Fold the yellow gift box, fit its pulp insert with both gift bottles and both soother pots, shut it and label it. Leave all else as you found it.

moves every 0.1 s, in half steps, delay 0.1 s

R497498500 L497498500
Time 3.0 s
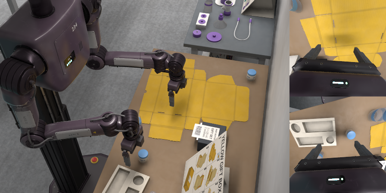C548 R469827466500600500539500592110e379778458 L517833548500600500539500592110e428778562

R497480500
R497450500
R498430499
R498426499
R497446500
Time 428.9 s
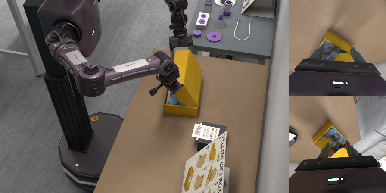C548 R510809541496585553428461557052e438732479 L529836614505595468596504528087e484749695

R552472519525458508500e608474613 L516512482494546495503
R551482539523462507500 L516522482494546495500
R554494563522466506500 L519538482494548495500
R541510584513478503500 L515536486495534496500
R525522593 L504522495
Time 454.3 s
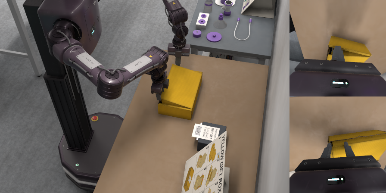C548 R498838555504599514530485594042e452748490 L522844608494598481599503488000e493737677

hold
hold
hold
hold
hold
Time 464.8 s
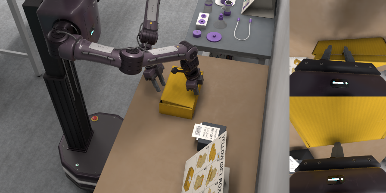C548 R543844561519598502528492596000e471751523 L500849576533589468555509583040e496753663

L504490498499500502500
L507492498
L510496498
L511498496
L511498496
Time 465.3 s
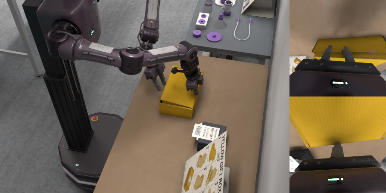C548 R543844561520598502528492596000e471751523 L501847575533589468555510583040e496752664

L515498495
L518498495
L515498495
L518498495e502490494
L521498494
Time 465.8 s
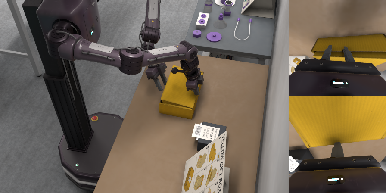C548 R543844561520598502528492596000e471751523 L503846575532589468554510583040e496752664

L521498494
L524498491
L526498491
L522496490
hold
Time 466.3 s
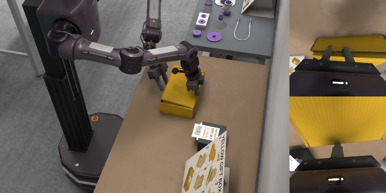C548 R544844560521598501529492595000e471751523 L504846575531590469554510584040e496751663

hold
hold
hold
hold
hold
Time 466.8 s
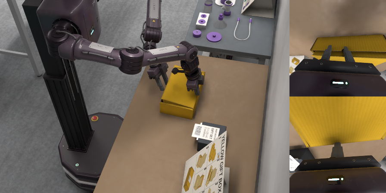C548 R544844560521598501529492595000e471751523 L505846575531590469554510584040e496750663

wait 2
R482532503 L521498489
R479532503 L523498489
R476532506 L525496487
R473532506 L527496487
R471532506 L530496484
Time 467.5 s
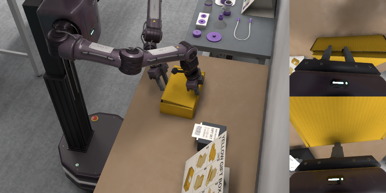C548 R544844560522597501529492595000e471751522 L505847575530590470554510584040e496751663

R469530508 L533494484
R468532509
R469532508502498510500
R471532509
hold
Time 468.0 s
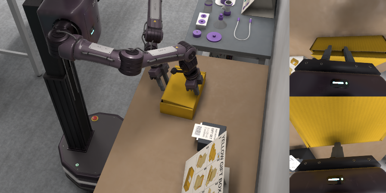C548 R543844560523597500529493595000e470750521 L505847575530591470553510584040e496751663

hold
R475532507 L522494487
R479532506 L518494489
R483530504 L515494492
R486530504 L511496494
R489530501 L507496495
R492530501 L504496498
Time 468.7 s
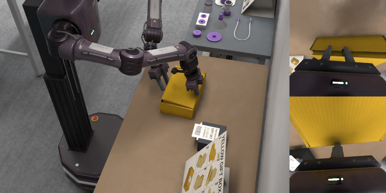C548 R544844560521598501529493595000e470751522 L505847575531590469554510584040e496751663

R493528499 L497498500
R492526501 L493500502
R492522501 L492500503
R493520499 L492496506500500500460
R493518499 L493470520502500504500e500478521
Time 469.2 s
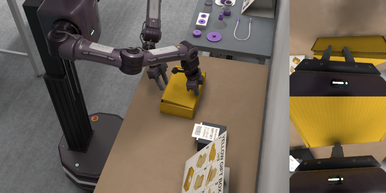C548 R544844560520598502529493596000e471751523 L504846576533589468554510583040e496751665

R493516499 L498444541504498511500e495458539
L521448561506486521500e494460553
L545468574508476528500e488470548
L555488567514478533500
L557502553518484537500
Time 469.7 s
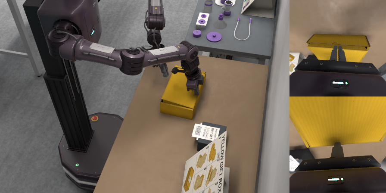C548 R543844560519598502529493596000e471750523 L508836588522594474544514588000e494743675

L551514536521490540500
L544518523521496537500
L526512510514500523500
hold
hold
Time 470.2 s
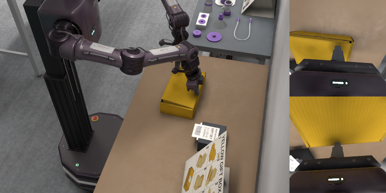C548 R544844560519598502529493596000e471750523 L521839597493599491533511594000e496742666

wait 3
L498500499
hold
L497500500
hold
hold
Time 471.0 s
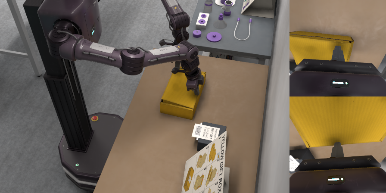C548 R543844560520598502529493596000e471750523 L521839597493599491533511594000e496742665

hold
L498508499
R494514500 L498516499
R494506500 L498520499501500498500
R496496499 L500522500501500496500
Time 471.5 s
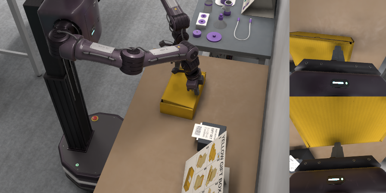C548 R543844560519598502529493596000e471750523 L520840597493599491533511594000e496743665

R496476499 L500530500500500494500
R498460499 L500532500500500494500
R500472500
R501492498 L502522501500498497500
hold
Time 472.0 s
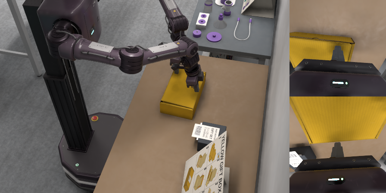C548 R543838560519598502528493596000e471748521 L520843597495600492534509594000e496745665

hold
L501516498
hold
hold
R501500498
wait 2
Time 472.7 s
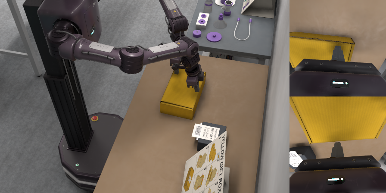C548 R543838560519598502528493596000e471748522 L520844597496600492533509594000e496745665

hold
L503522500
L503530500
hold
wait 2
R495474485490490496500e501476493 L503498500e503494497
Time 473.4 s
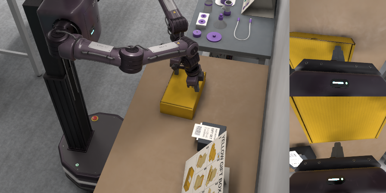C548 R543838560519598502528493596000e471748522 L520845597496600492533509594000e496746665

R488450468480480493510e494452476 L503472500e500476503
R480460453472472489507 L497436503498504496500
R472486447467466487509 L485412514497508495500
R469498444462462486500 L470428540491522489500
R475500444461462484507 L460454564486534483500
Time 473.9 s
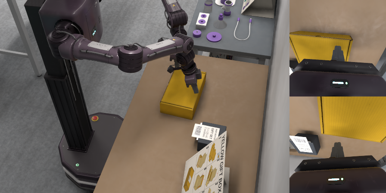C548 R540832551528595487509511599004e468739514 L520834599498600491536509593000e495739670

R478502446462462486500 L453472575485540481500
R478500446461462487503e490478484 L453478575485544481500
R478500443461464487500 L452478573483544480500
R479500445462464486503e483496471 L450478573483542480500
R476500445465462485500e474514451 L448476574484542478500
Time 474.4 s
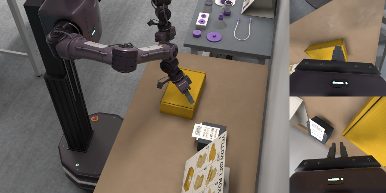C548 R534832535549581467478547585014e465733507 L508824618509596475570512571000e478736703

R474500445464462487503e460526439 L450476573484542478500
R478498446462462486500e455526436 L448478571483542480500
R480500450464464484503e457510446 L451480566485540481500
R482500457469468486500e466488463 L470486540492526488500
R485498466474474490500e481472486 L489496512
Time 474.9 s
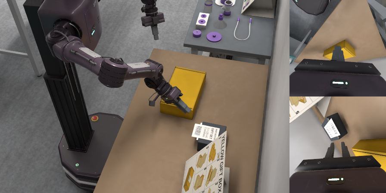C548 R529832521571561464461576552023e454737492 L495818638514588455593504537000e439743726

R488500468478476492503e482480484
R490502475480478493500e462512464
R487500478483482493500e447544451
R486498477484482491500e446554458
R487494478484482491500e455548469
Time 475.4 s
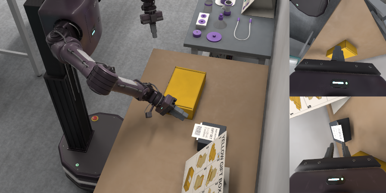C548 R525832513582548469459587525026e444738483 L494818640514588454594503533000e436744727

R490496481485484492500e468534482
R496498489491490495500e485518492
Re500504500
hold
hold
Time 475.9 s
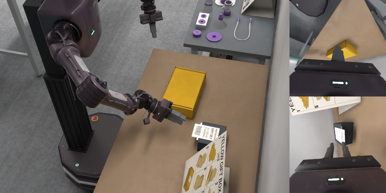C548 R523832509587541473461591512026e437745478 L494818639514588454594503533000e436743727

L497498500
hold
R497498500 L496498502
R497498500
hold
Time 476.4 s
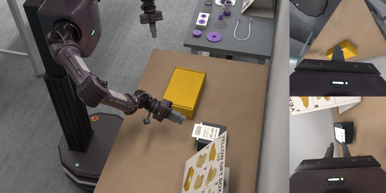C548 R523832509587541473461591512026e437745478 L493818640514588454594503533000e435744727

hold
R508520497495500485497e523546520
R517542493491500471500e547588544
R518554495489500464500e544616559
R521550497488500463500e526624565 L500498500
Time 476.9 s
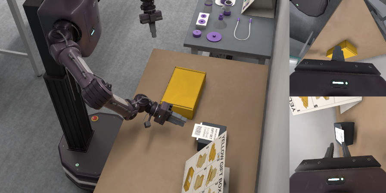C548 R525836509591531472470595509026e442754482 L493818640514588454594503533000e435744727

R522538496491500471496e505600552
R529520491495500482493e494562532
R535508488e491534513
R537504488e492520503
R525500490e494510500
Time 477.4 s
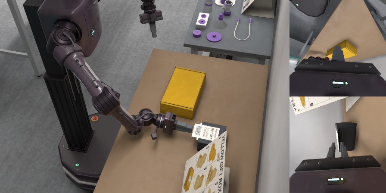C548 R534845507595508471492600502016e443775493 L493818640514588454594503533000e435743727

hold
R498500499
R497498500500500500484
hold
hold
hold
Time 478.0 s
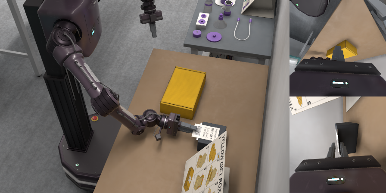C548 R538845505595509471492600502015e443776493 L493818640514588454594503533000e435743727

hold
R498500499
hold
hold
R493490502
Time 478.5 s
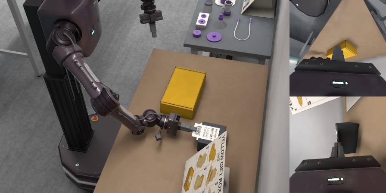C548 R538845505595508471492600502000e443776493 L493818640514588454594503533000e435743727

R487480502e491494486
R478474507e482496481
R472470508e476498479
R469470508e473498479
R467468508e472500481
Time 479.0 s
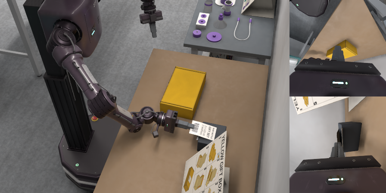C548 R534840507595509470491600502000e439775489 L493818640514588454594503533000e435744727

R465466509e469500481
R464466511e467500479
R465456509e463498478
R469452508e460496479
R483466504e476498487
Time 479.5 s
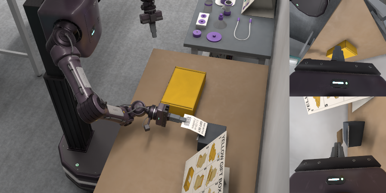C548 R525830509595509470491600502000e429774483 L493818640514588454594503533000e435744727

hold
hold
R500498500
R497494500
R497474500e488494492
